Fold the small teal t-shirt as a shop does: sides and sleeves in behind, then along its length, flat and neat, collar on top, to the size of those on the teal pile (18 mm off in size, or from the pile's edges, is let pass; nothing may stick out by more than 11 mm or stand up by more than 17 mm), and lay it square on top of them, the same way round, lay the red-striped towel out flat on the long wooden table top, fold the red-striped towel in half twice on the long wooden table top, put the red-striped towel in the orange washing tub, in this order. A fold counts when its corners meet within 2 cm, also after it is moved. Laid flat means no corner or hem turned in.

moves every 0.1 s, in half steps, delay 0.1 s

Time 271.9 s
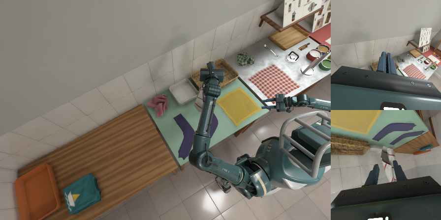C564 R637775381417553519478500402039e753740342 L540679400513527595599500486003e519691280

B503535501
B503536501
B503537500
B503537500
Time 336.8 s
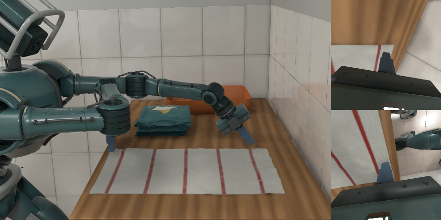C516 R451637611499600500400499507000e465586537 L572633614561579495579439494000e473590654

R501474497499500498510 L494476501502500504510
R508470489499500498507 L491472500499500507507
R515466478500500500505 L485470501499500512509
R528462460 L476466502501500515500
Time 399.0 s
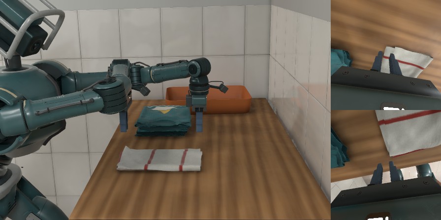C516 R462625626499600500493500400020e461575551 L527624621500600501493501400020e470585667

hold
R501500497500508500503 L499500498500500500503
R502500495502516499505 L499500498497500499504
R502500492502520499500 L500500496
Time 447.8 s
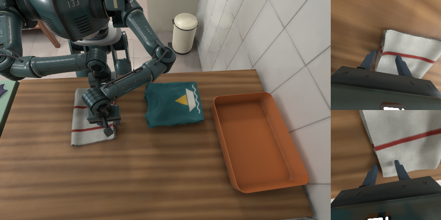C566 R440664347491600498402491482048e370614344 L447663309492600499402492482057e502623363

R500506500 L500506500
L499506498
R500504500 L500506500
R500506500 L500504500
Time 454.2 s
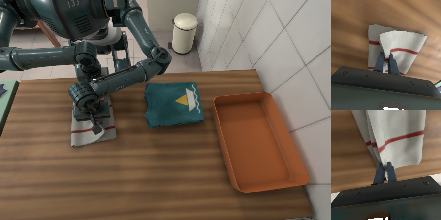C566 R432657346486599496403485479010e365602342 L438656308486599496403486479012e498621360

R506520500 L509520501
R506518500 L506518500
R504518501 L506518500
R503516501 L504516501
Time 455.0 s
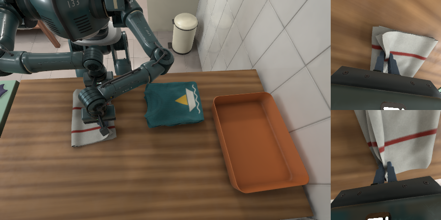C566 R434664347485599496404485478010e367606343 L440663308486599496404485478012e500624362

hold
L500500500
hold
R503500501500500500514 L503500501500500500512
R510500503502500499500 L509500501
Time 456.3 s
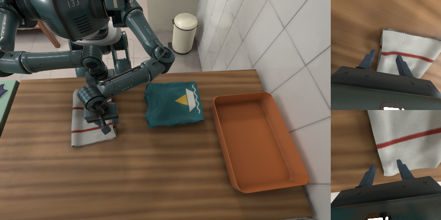C566 R439662348496600498403496478064e367606343 L446661309496600497403495478064e501622362

R504478501501500496500 L504478501501500496500
R502480499 L502480499
R500486500501500497500 L500486500501500497500
L500492500
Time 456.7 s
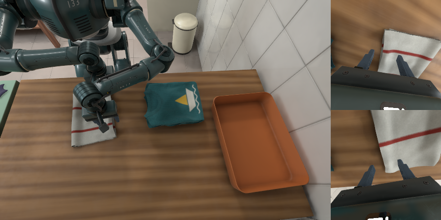C566 R440658348499600498403498478064e366605343 L447657309499600498402498478064e500620361

R500498500
hold
hold
R499500503500508500500 L502500495500492500500
R496500506500514500503 L502500489500486500504
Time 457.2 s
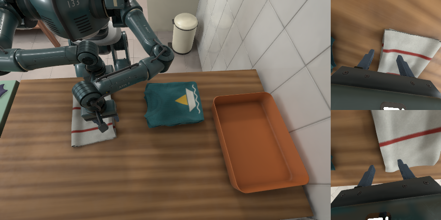C566 R440657348500600498402499478064e365604342 L447656309499600498403499478064e500619361

R494500508500518500500 L503500484500480500500
R493500511500522500503 L504500482500478500500
R493500511500526500500 L504500482500474500500
R493500511500528500500 L503500480500472500505
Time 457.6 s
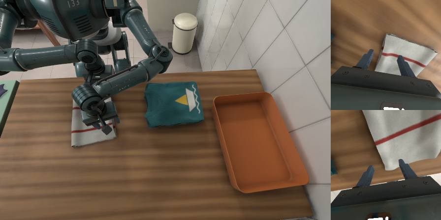C566 R439657350499600498400499493070e365604342 L448656306500600498407499463068e499619360

R496500512502530499500 L503500480502470499500
R496502512502530499506 L506500481502468499503
R495502510502532499500 L505500483500466500500
R495500510500534500500 L503500484500464500503
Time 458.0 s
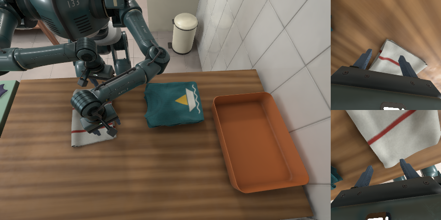C566 R438657353499600499401500515076e364604342 L448656302500600499418499443076e496619359

R496500508500534500500 L503500486502464499500
R496502508502532499504 L502500489502466499500
R498504505502528499500 L501502491500472500500e497494497
R498504505500522500500 L502506493500478500500
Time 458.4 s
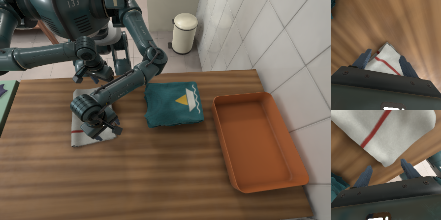C566 R437658354500600500408500538080e363604342 L449656299500600500435500424079e494619357

R499512503500516500500 L502512495500484500500
R499518503500512500500 L501518496500488500500
R499524503500508500500 L499524496500492500500
R501524502500506500500 L499524498500494500500
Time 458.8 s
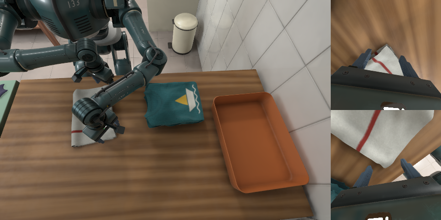C566 R437660355500600500413500549080e363606342 L449659298500600500444500417079e493619357

R500522500500506500500 L500524500499494498500
R500518500500506500500 L502520499499494498500
R500512500 L500512500500496500500
hold
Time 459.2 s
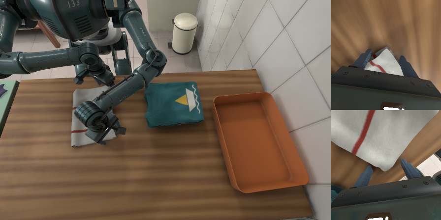C566 R437665355499600500415500552080e363608342 L449663298501600500447500415079e493621357

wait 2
R498500501 L499500498
R495504504 L498502494
R493506505499502498500 L496506495
R496508501 L497508499
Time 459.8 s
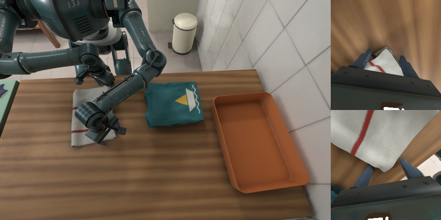C566 R436665356500600500415500552080e363608342 L449664297500600500448500415079e493622357

R500506500500500500500 L500508500
R500506500 L500508500
R500506500 L500508500
R500508500 L500508500
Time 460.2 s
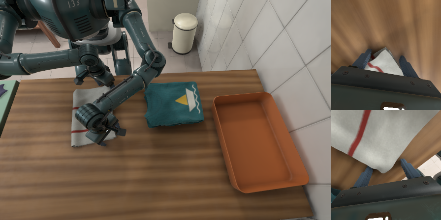C566 R436667356500600500415500553080e362609342 L449665297500600500448500415079e492622357

R500508500 L500508500
R500508500 L500510500
hold
L500508500
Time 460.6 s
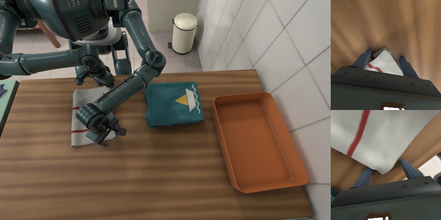C566 R436667356500600500415500553080e362609342 L449666297500600499448499415079e492623357

R500508500500500500496 L500508500502500499495
R500506500
R500506500500500500496
R500506500500500500497
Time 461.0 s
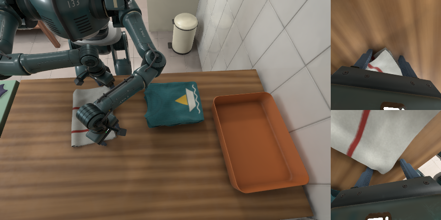C566 R436667356500600500415500553077e362609342 L449666297500600499448499415074e493623357

L500508500502500499496
R500506500500500500496
hold
R499506498500500500497
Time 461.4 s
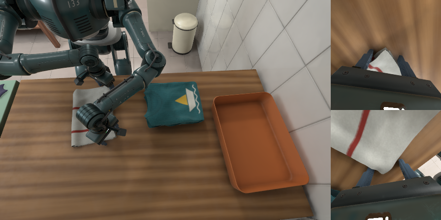C566 R436667356500600500415500552071e362609342 L449666297500600499448499415070e492623357

L501510502502500499496
R499506496500500500496 L499508503
R498506494 L497508503502500499496
R497506492500500500496 L494508506
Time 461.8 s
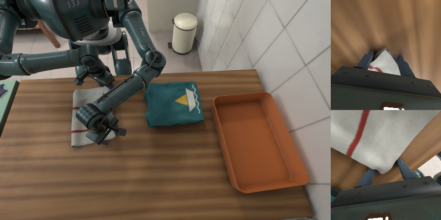C566 R436667356500600500415500552064e362609341 L448666297500600499448499415063e492623357

R496506489 L494510506502502499496
R494508489498500501496 L492510507
R493506487 L491508505503500501496
R493506487498500501496 L489508506
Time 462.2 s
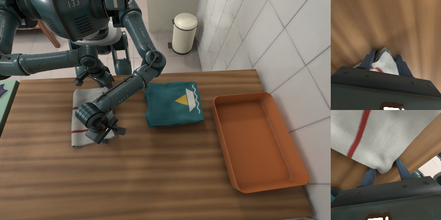C566 R436667356500600501415500552057e361610341 L448666298500600499448499415055e492623358

R493506486 L489510506503502501496
R493508487498500501496 L489510506
R493506487 L489508506502502499496
R493506487498500501496 L487508507
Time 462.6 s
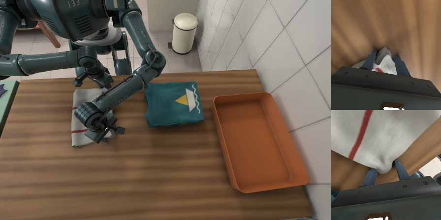C566 R435667355500600501415500552049e361610341 L447666298500600499448499415048e492623357

R491508486 L487508507503502501496
R493506486498500501496 L489508506
R491506486 L489508506503502501496
R493506487498500501496 L489508506
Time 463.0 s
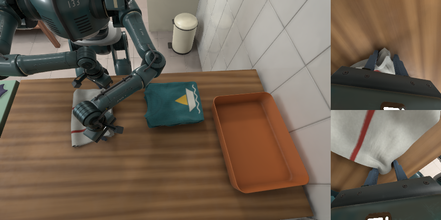C566 R434667353500600501415500552041e360610341 L446666299500600499448499415040e492623357

R494506489 L489508506503500501496
R494506489498500501496 L489510506
R494506489 L491508505503502501496
R495506491498500501496
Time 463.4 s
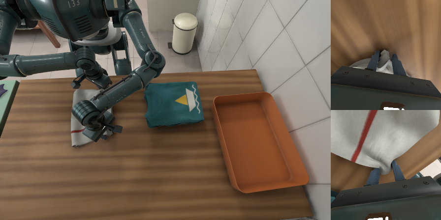C566 R434667352500600500415500552034e359609341 L445666299500600499448499414032e492623357

L495508504503502501496
R497508492500500500496
L495510504502500499496
R497506492498500501496
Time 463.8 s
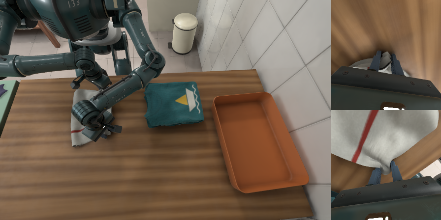C566 R433667352501600501415500552026e359610341 L444666300500600499448499415024e492623357

L496510501503502501496
R498506494498500501496 L496510501503502501500
L499510503502500499496
R499508496500500500496
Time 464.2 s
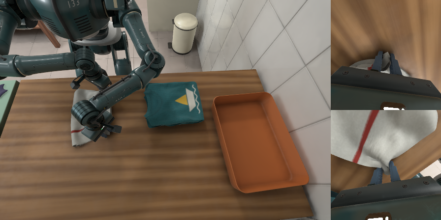C566 R433667352500600500415500552020e359609341 L444666300500600499448499415017e492623357

L499508503502500499496
R499506496500500500496
L499510503503502501496
R499506496500500500496
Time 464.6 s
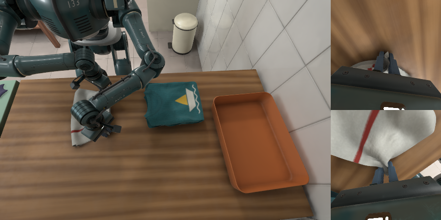C566 R433667352500600500415500552013e359609341 L444666300500600499448499415011e491623357

L501510502502500499497
R499506496500500500497 L501508502
hold
R499508498500500500497 L501510502
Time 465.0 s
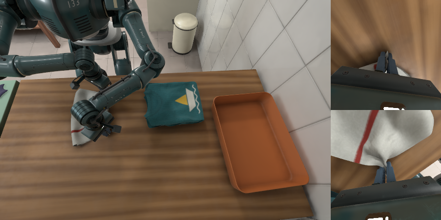C566 R433667352500600500415500552006e359609341 L444666300500600499448499415007e492623357

L501510502502500499497
R501506497
L501508502502500499505
hold
R501506497500500500505 L501510502
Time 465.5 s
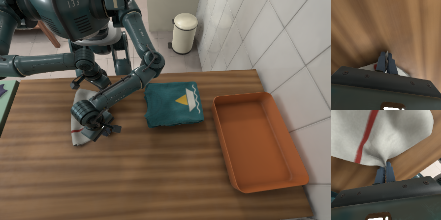C566 R433667352500600500415500552005e359609341 L444666300500600499448499415006e491623357

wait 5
R499502498499500498500 L501504502501500497500
R499496498501500496500 L500498500502500495500
R497488499500500494500 L498490501502500493500
R496480501500500494500 L497480499500500494500
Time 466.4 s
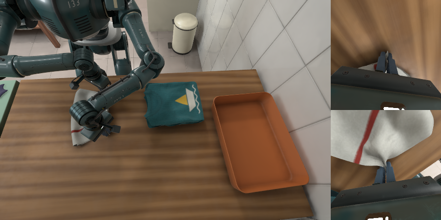C566 R433667351502600500415501553005e358609341 L444666300502600500448501415006e491623357

R496472501500500489500 L497474497501500491500
R494470500502500487500 L495472498502500487500
R489468500503500484500 L490468495501502485500e472464482
R487468500503500484500 L488466496501502485500e472450482
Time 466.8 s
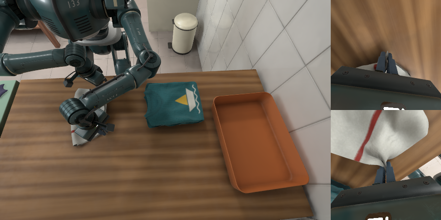C566 R432661351510599501415508553005e353608340 L443660299510600501448506415006e488620355

R487468498501500485500 L487466494501500485500e471448485
R485468499502500487500 L485468495501500485500e467454486
R485472499502500489500 L487470494502500487500e469464490
R487478500501500491500 L489476493500500489500e472470493
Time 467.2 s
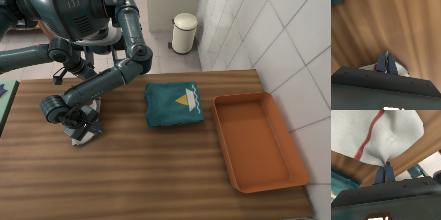C566 R429654351521598502417517553005e344607339 L440653298521598501448512415006e481610351

R494486500500500494500 L492486496
hold
hold
hold
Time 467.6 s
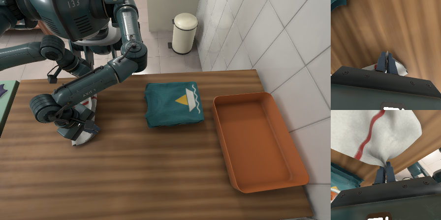C566 R427652351524597502417520553005e340607339 L439650298524597502449514415006e478606350

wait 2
R496492499 L495492498
R489484498 L488484496498500501500e491480499
R486476497500502500500 L483476495e487472498
R486474497 L483474495497502499500e485472499
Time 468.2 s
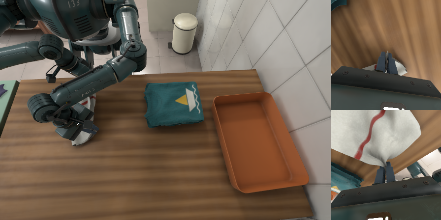C566 R426650351524597502417520553005e339606339 L438649297524597501449514415006e477604350

R486474497498502501500 L483474493e480472499
R483474495 L483472493497502499500e481466500
R485470495 L481470494496500501500e483470500
R487468494500502500500 L483468493496500501500
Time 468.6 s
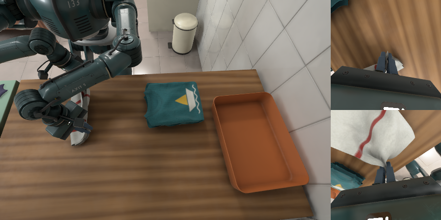C566 R423644350524597500418520554005e336603340 L434643297525597500448513416006e473598350

R489466493 L485466493496502499500
R492466494498502501500 L487466494
R495466493498504501500 L490464495496502501500
R500466494499504503500 L494464494497504503500
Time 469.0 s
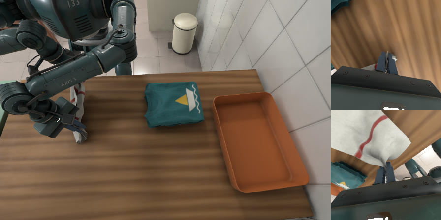C566 R421637348524597499419520554005e335599340 L430636295525597497447511416006e469594350

R506462492497504503500 L499464490495504504500
R506462487497504503500 L500462487495504504500
R508462482498504505500 L502462482493504505500
R510462481496504506500 L501464478493506505500
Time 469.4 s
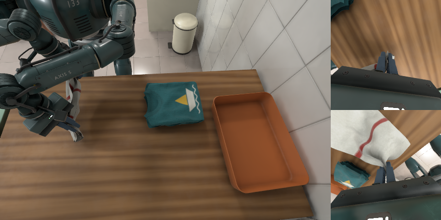C566 R421630346522598497420520557005e337594341 L430628293522597493445507417006e468590351

R512466481496504506500 L502468476493506505500
R512472479498504505500 L504472475493504505500
R513482478498504505500 L506480476494504506500
R513488478496504506500 L507488478494504506500
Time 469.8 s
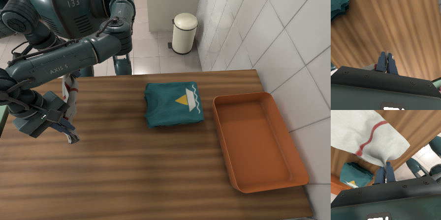C566 R424623342518598495421517558005e342589342 L430621289518598488442501419006e467587351

R514492480496504506500 L509492478494504506500
R515494482496504506500 L509494478496504506500
R517496481496504508500 L513496478496502506500
R519496481496502508500 L516498479494502506500
